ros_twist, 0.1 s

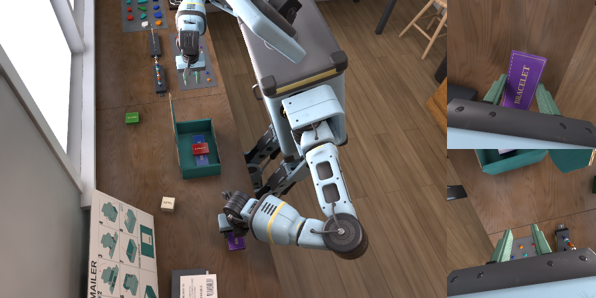R 321 -241 174, 0 0 -100, 100 -3 0, 36. L 274 404 87, 0 0 -100, -100 5 0, 53. Base. Camera 433 839 1252, -13 -55 -82, -98 19 3

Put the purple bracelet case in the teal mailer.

right_twist: {linear: {x: 0.000, y: 0.000, z: 0.000}, angular: {x: 0.00, y: 0.00, z: 0.00}}
right_gripper: {position: 0.036}
left_twist: {linear: {x: 0.108, y: -0.201, z: 0.066}, angular: {x: 0.00, y: 0.00, z: 0.00}}
left_gripper: {position: 0.047}
cmd_vel: {linear: {x: 0.000, y: 0.000}, angular: {z: 0.00}}
